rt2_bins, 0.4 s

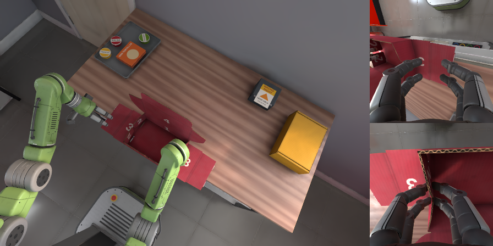R 553 -125 45, 14 0 -99, -1 100 0, 0, tips 18 -6 146, 18 6 146, -18 7 146, -18 -6 146. L 507 240 86, 11 -47 -88, -1 88 -48, 38, tips 18 27 146, 18 -27 147, -18 -27 147, -18 27 147. Base. Camera 422 -170 947, 29 11 -95, 53 -84 7

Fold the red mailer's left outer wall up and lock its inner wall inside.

0 128 129 128 128 129 128 255 128 128 128 128 128 128 128 128 128 128 128 128 120 150 76 81 122 134 183 128 127 129 128 129 128 128 129 128 128 127 128 128 128 128
